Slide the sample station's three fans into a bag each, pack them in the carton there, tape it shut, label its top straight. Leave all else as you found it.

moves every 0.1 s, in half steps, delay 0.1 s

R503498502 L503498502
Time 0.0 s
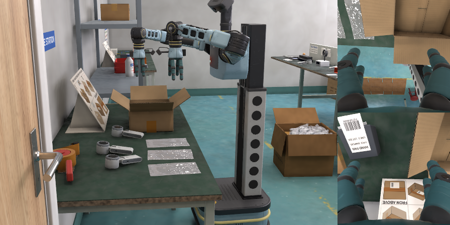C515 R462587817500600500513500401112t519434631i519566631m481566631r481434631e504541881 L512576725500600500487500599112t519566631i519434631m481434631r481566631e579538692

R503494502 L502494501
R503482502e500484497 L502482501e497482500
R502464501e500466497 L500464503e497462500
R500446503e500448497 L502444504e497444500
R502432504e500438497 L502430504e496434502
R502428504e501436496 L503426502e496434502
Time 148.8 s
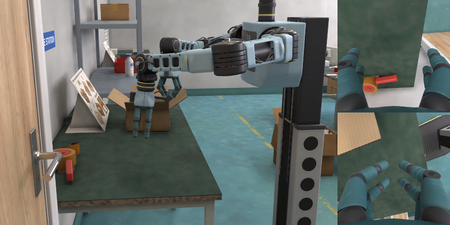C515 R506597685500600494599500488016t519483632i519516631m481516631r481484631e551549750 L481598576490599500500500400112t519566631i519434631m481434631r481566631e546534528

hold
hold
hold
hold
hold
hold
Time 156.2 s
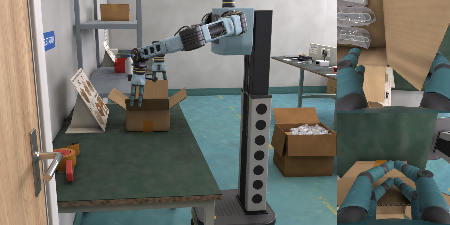C515 R490603800500599489600500501000t519495631i519507631m481506632r481493631e527550873 L465604722489599508500508400112t519569630i519434631m481434631r481569630e528529670

R502494410497500500500i500495498r500506497 L499472586494500495500t500496502r500496502
R504506411492500501500 L498480583490498490500t500496502
R505520417489500501500r500505498 L498490580488498486500r500497501
R504534424484500500500 L499498576488500483500
R503544438483500502500 L500508574488500486500
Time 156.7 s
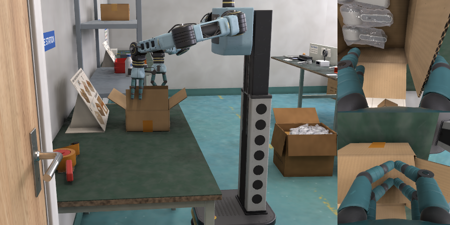C515 R490606782501599484600500501000t519495631i519507631m481505631r481493631e522555861 L464600740497600502501502400112t519565632i519434631m481434631r481565632e519529683

R503548451482500501500m500495498 L501518572489500491500r500501500
R503544467483500502500 L501530567490500497500
R502538481486500502500i500496498 L501538560490500500500t500499500e483514573
R503528490489500501500m500496498r500504498 L502544552494500501500
L504548544499500502500r500499500
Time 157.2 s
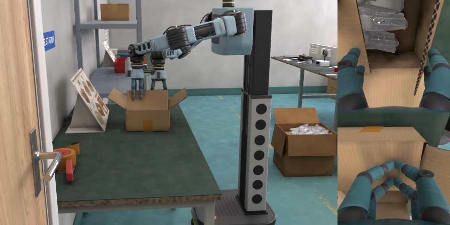C515 R490612776500597475600500501000t519495631i519507631m481506631r481493631e524558859 L464606751500600495501495400112t519567631i519434631m481434631r481568631e514531699

R502512497494500501500t500508496i500488494m500488493r500512493 L502550532504500501500r500498500
R502506497497502500500t500519489i500472482m500471480r500529481 L503548522507500501500
R504498498500510497500t500528480i500460466m500460464r500540465 L502542514509500502500r500497501
R507482501502518494500t500529479i500459464m500459462r500541463 L502534507509500502500r500496501
R518444504506532492500i500460465 L500522503t500496501r500496502
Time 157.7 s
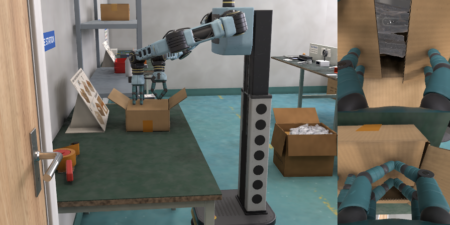C515 R491613776500596473600499497000t519497629i519506630m481504630r481495630e524559859 L464614756500600498501497400112t518567631i519434631m481434631r481568630e515536704

R531408506509544489500m500460463
R545394510510554487500 L502508501504500501500m500499499
R559404509511564486500i500459465m500459463r500541464 Lr500496502
R583428502510580485500
R609452492510594485500 L503504500
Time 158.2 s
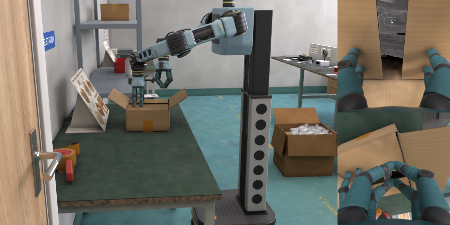C515 R500596777499598479592493461000t519497629i519506630m481504630r481495630e523557860 L464615756500600500501500400112t518565631i519434631m481434631r481567631e515537703

R629468482508606483500e513534467 Li500499500m500499500
R639480475507610485500t500524484i500465472m500464471r500536471e499524459
R635492474504608488500t500518489i500472481m500471480r500529480e487508462 Lt501499502m500499500
R624506478500604490500t500512493i500480488m500480487r500520487e482498465 Lr500495502
R604524485498598493500t500506497i500490494m500489493r500511494e491504473 Lr500495501
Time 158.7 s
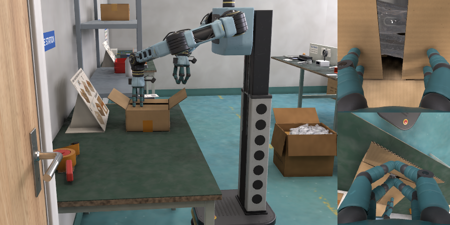C515 R525593772494599485542489410000t519496630i519506630m481504630r481495630e523561853 L464615756500600500501500400112t519566632i519434631m481433631r481566631e515537703

R584544490494590498500t500499500i500499499m500498499r500502499e513522480 Lt500499500
R553576494495564503500i500499499m500498499r500501499
R528598497497536508500i500499499m500498499
R497582500498514509500 Lr500499501
R470548502i500498499 Lt500499500i500500499
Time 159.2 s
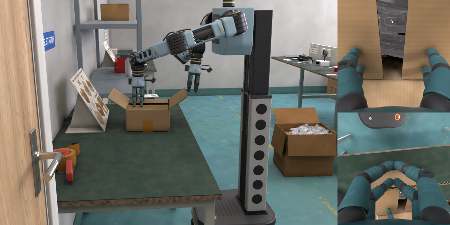C515 R534606771486598487503487401000t519494630i519508630m481506630r481493630e527566852 L464615756500600500501500400112t519566632i519434631m481433631r481564631e515537703

R445506502 Lm500501500r500499501
R426480500 Lr500499500
R414462499498500499500 Lr500499500
R412456499500500497500 Lr500499500
R412462499t500502499i500497499 Li500499500m500501501r500500501
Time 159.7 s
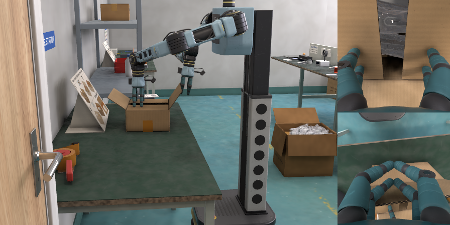C515 R521604771485598486503486401000t519494630i519508630m481506630r481493630e524561854 L464615756500600500501500400112t519566631i519434630m481434631r481565631e515537703

R416474500 Lr500501500
R419488499499500502500 Lt500499500
R419498499498500506500
R419514499500500510500 Lt500499500i500500501
R422526499500500513500m500497498r500503498 Lt500500501
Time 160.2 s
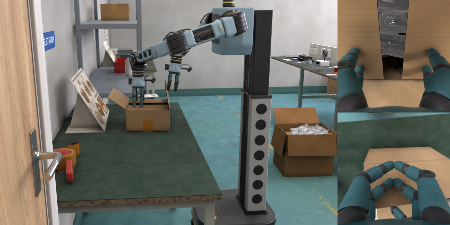C515 R503602771484598486503486401000t519494630i519508630m481506630r481493630e520557854 L464615756500600500501500400112t519566631i519433631m481434631r481565631e515537703

R444524499500500513500 Lt500500501
R467516500r500503499
Lr500501500
Lt500500499
hold
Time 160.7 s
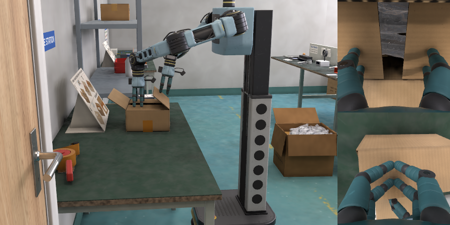C515 R497605771479597486504486401000t519494630i519508630m481507630r481494629e520557854 L464615756500600500501500400112t519566631i519434631m481434631r481566631e515537703

hold
R487518500499500507500 L498478493502506501500i500501499r500500499
R473534499499500514500t500502500i500496499 L496450489504512501500t500499500
R467542500499500520500 L491412483506518499500
R472540500499500520500 L487388477507522501500e494444459
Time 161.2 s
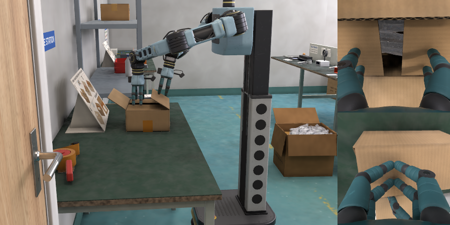C515 R493609771472595486505487401000t519494631i519507630m481507630r481494629e521558854 L463607755499600502494502400112t519565631i519435631m481434632r481566631e515534700

R482530501500500516500 L484394475504532501500t500501500i500499500e496446466
R490522500501500511500 L478414473502548504500
R496514499499500507500t499512494i500480489m500480489r500519490 L472440470499568507500
Rt499523485i500465474m500465474r500533474 L465458467495584509500
Rt499528480i500459464m500460464r500540464 L457472464493596512500
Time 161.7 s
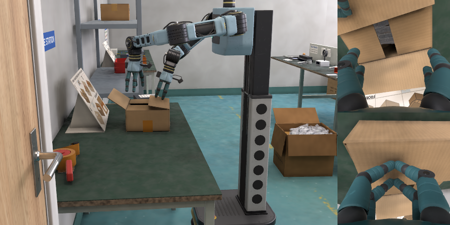C515 R491612771467593486505487401000t519497629i519507630m481505629r481495629e521559854 L459593750497600504461503408112t519566631i519434631m481434632r481566631e514526695

Ri500459464m500460464 L452478464492600514500
L450484466493602515500
Rr500540465 L448490469493602515500e498492506
L441502471490596513500e493494525
Ri500459465m500460465 L437514476487588510500
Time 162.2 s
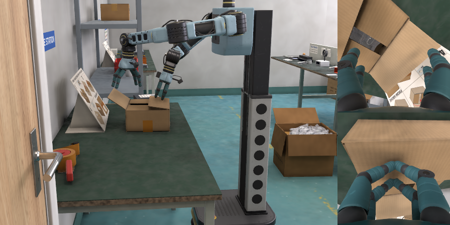C515 R491612771466593486506487401000t519498628i519507630m481504629r481495629e522559854 L449590743491599503412493453112t519566631i519434631m481435632r481566631e514524695

L439530480484582510500
Rt500527481m500459465r500541465 L447544486485576509500
Rm500459464 L466570491488556506500
L484588495493532502500m500499499
Rm500459463r500541464 L500588497497512498500
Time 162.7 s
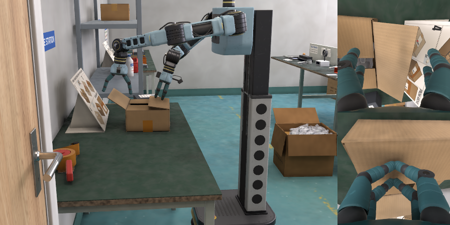C515 R491612771466593485506487401000t519498628i519507630m481504630r481495630e522559854 L439600741488599500401488498112t519566631i519434631m481434631r481566630e513529707

Rr500541463 L511572499498504496500
L533538500499500494500
L557502502501500493500
L578474501500500490500e510476411
L595460499500500490500t500498501r500498501
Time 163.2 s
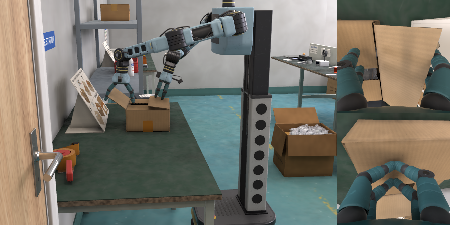C515 R491612771467593485506486401000t519498628i519507630m481504630r481495630e522559854 L445606741491600500400491499112t519571628i519434631m481434631r481571628e514532703

L604462498501500488500t500494503r500494503
L605472499506500487500t500490504r500490505
L594478498511500486500t500491504r500491504
L581484498514500488500t500494503r500493504
L574494497517500491500
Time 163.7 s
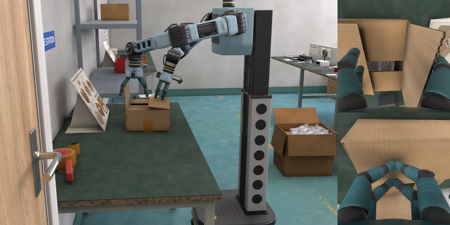C515 R491612771466593485505486401000t519498628i519507630m481504630r481495630e522559854 L463600741497600504400497500112t519564632i519434631m481434631r481564632e518528686

L567504497518500494500
L558516498519500495500r500499500e530512452
L551526497518500496500t500501500e527512460
L542536498514500498500r500501499
L534544499t500499500
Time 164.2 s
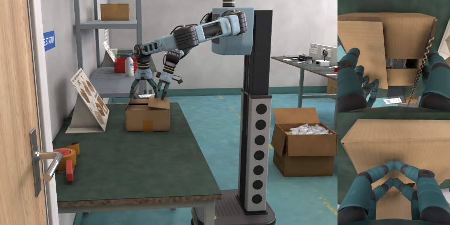C515 R491612771466593486506487401000t519498628i519507630m481504630r481495630e522559854 L474603741499599516400499500112t519566632i519434631m481434631r481564632e524530676

L524548499
L517548501r500500499
L510544500
L506540499t500495502r500501500
Lt500495502
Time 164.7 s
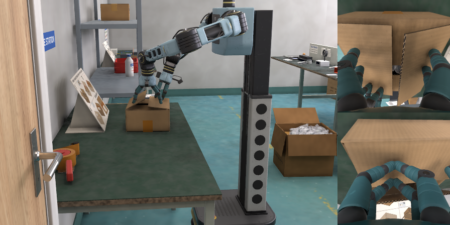C515 R491612771466593486505487401000t519498628i519507630m481504630r481495630e521559854 L477611741498599517400498499112t518567631i519434631m481434631r481565631e525533675

R503502500 L501514498t500495501r500501500
R507494501501500496500 L501496498502500497500
R513480500500500490500 L501480496t501497501
R526458500501500486500i500458464 L502462494504500495500
R540434498501500486500e486482499 L502444491
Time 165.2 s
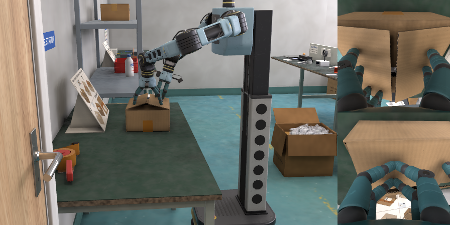C515 R492609771470594486505486401000t519498628i519507630m481504630r481495630e521558854 L477610740499598518400499500112t518566631i519433630m481434631r481566631e526533674

R551412500500500484500e481476498 L503424490504500498500
R558398500501500483500 L504406488
R563392501501500483500 L502390484t500498501
R562394503502500484500 L501384486503500500500t500501500e510452477
R547422502501498488500 L500408490t500503499e507462485
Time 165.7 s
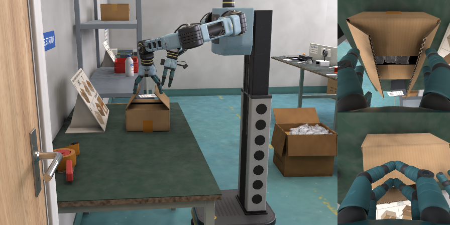C515 R503591771479597486503486401000t519498628i519507630m481504630r481495630e517554853 L477592738499598520400499499112t519563632i519433631m481434631r481566631e528526670

Rt500522486i500463472m500464471r500536472 L502446494501500498500e503476492
Rt500517490i500471480m500471480r500529480
Rt500511494i500479487m500479487r500521487
Rt500505498i500488494m500489494r500511494
Rt500498501i500498499m500498499r500502499 L502498501
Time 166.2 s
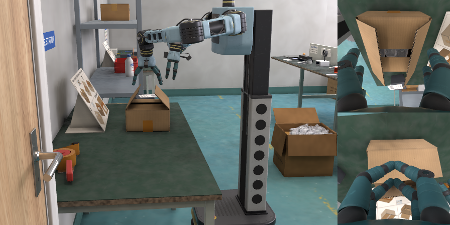C515 R506585771483597486504486401000t519495630i519508631m481506631r481493631e516553852 L477585737500598521400500499112t519566631i519433631m481434631r481566631e528523668

Rm500498498r500502498
Rm500498498r500502498
Rt500500499
R502498501i500498499 L500498503
hold
Rt500501500
Ri500497499
Rt500498501i500500501m500502501r500498501
Rt500499501
hold
R490484510t500484501i500515500m500517501r500484501 L502494491499498504500
R467454525501498498500t500473500i500527499m500528500r500473500 L502486471500494513500
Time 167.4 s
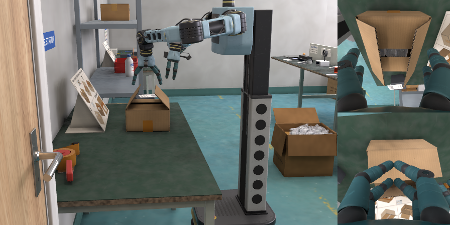C515 R506585771483597486504486401004t519490631i519510632m481510631r481489631e516552852 L477585737499598521400500499112t519566631i519433631m481434631r481566631e528523669

R451438553504490498500t500469500i500531500m500532500r500469500e484444546 L500476452502492520500
R447442583507478495500m500522499e496434576 L502470440501490524500
R450456608509470495500r500489499 L500468436502490527500
R453466624511464493500m500504500 L500468436500490526500
R454470629511462493500i500501499m500501500r500499500 L500468436500490526500
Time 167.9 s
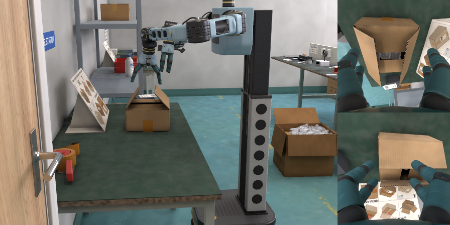C515 R497576784486598487515489402064t519459631i519540632m481541631r481460631e517542865 L476580727485596521401486494112t519566631i519433631m481434631r481566631e538521659

R454472632512462494500 L500468436500490526500
R454472632512460494500t500501500 L501468434502490527500
R455474630513460493500m500499500r500501500 L501468434502490527500
R455474630513460493500 L501468434502490527500
R454474629513462493500 L501468434500490526500
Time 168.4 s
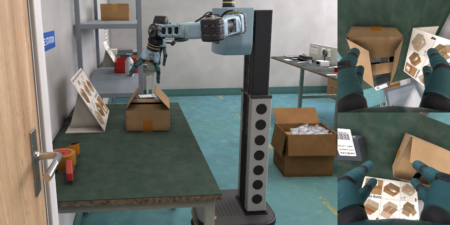C515 R488570810494599492540495408064t519460631i519540631m481541631r481459631e526533881 L475574714466592521406468487112t519566631i519433631m481434631r481566631e552519650

R454474632513462493500 L500468436500490526500
R455474630512462494500 L498470435500490526500
R464478610511468496500 L499474446501492521500
R477486571 L500482464502494514500
R490492535506490499500
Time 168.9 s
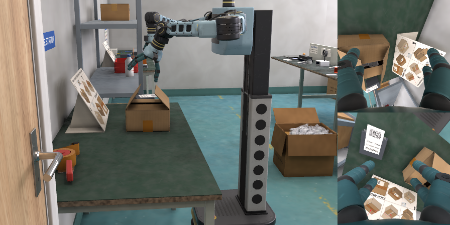C515 R479565834499600498561499421064t519460631i519540631m481540631r481460631e533528887 L474568702450585518414453481112t519566631i519433631m481434631r481566631e564518646

hold
hold
L503500500
hold
R503500500500500500500 B501501502
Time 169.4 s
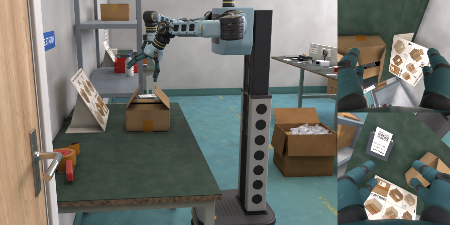C515 R478565837500600500563500423064t519460631i519540631m481540631r481460631e533528887 L474567700448584518415452479112t519566631i519433631m481434631r481566631e565518646

B505506508
B510512518
L499502494500500500500 B515518528
B519525537
L501502493 B524531545
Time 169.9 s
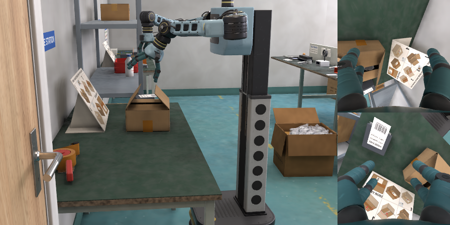C515 R470565824500600500568500427064t519460631i519540631m481540631r481460631e519528874 L475567688447584515416452474112t519566631i519433631m481434631r481566631e570518637

B528536553
B531541560
R503498500 B534546566
B536550572
B538553577
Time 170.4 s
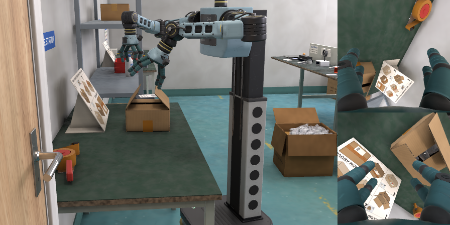C515 R449565773500600500582500443064t519460631i519540631m481540631r481460631e484528831 L483567641445584503424452457112t519566631i519433631m481434631r481566631e588518610

B540555580
B541557582
B542558583
B542558583
B541557582
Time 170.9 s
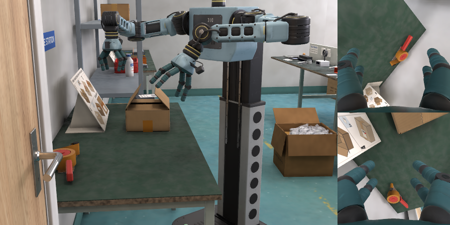C515 R439565697500600500595500470064t519460631i519540631m481540631r481460631e456528762 L511567581447584487440452436112t519566631i519433631m481434631r481566631e621518583

B539555580
B538552576
B536549571
B534546566
B530541559
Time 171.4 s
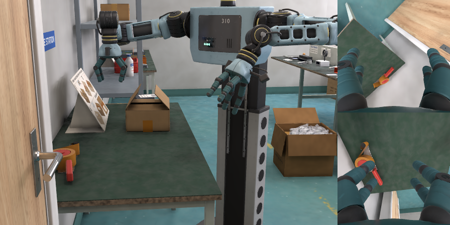C515 R453565621500600500600500500064t519460631i519540631m481540631r481460631e448528696 L556568532453584471462452421112t519566631i519433631m481434631r481566631e656518568

B527535552
B523530544
B519524536
B514518526
B509511517
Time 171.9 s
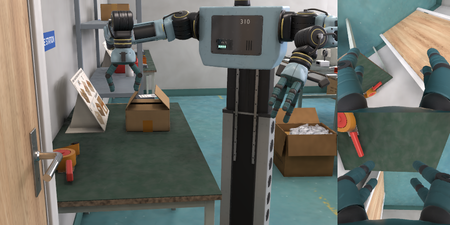C515 R468565587500600500599500515064t519460631i519540631m481540631r481460631e452528659 L583568514458584465474452416112t519566631i519433631m481434631r481566631e677518564

hold
hold
hold
hold
hold
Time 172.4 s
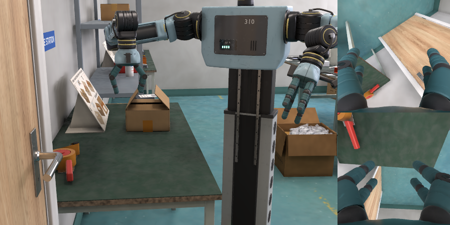C515 R469565583500600500599500517064t519460631i519540631m481540631r481460631e453528656 L586567512459584464475452416112t519566631i519433631m481434631r481566631e678518564

hold
hold
hold
hold
R500504503 L500502503
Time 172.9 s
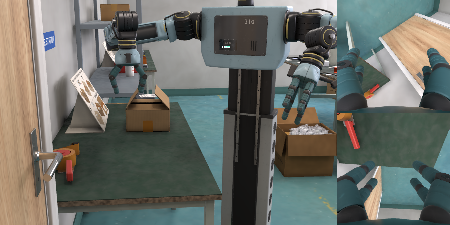C515 R470565583500600500599500517064t519460631i519540631m481540631r481460631e453528655 L586568512459584464476452416112t519566631i519433631m481434631r481566631e678518564

R502516501e500518497 L502516501e497516498
R502534501e500536497 L502534501e498536499
R502550501e500554497 L502550501e498554499
R500558503e500562497 L500558503e498562499
R500558503e501560498 L500558503e498560499
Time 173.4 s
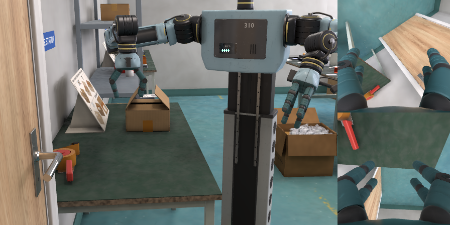C515 R470571583500600500599500517064t519460631i519540631m481540631r481460631e453534655 L586573512459584464475452416112t519566631i519433631m481434631r481566631e678525564

R500546503e501548498 L500546503e498548499
hold
hold
hold
hold
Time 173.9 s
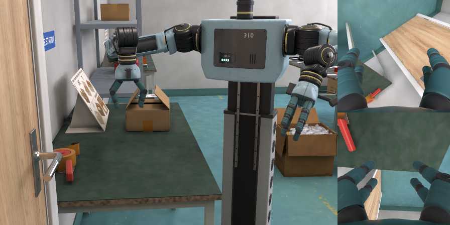C515 R470577583500600500599500517064t519460631i519540631m481540631r481460631e453540656 L586580512459584464475452416112t519566631i519433631m481434631r481566631e678531564

hold
R464522507500498500500
R427546511500496500500
R397566518500496500500
R384572521500494500500
